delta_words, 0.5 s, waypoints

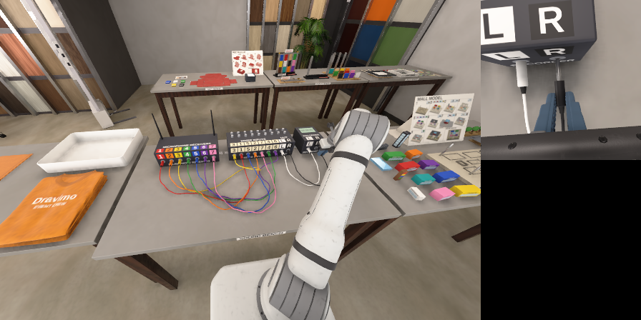R 464 594 701, -5 94 33, 99 0 14, 13. Base. Camera 1491, 0 68 74, 100 0 0

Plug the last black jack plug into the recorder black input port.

R left 4 up 1 away 31 tipaway 0 close 13
